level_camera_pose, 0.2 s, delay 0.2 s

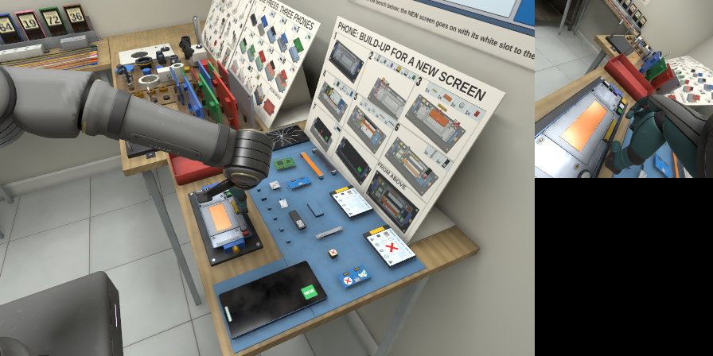R -84 470 463, 1 100 0, -31 0 95, 27, tips 13 11 91, 13 67 92, 5 36 62. Base. Camera 508, -3 66 75, 100 5 0
R479618366501600500469500595027t500500500i500500500m500500500 B500500500

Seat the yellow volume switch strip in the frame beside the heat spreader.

R479618365502600496469504595013t501508500i500493500
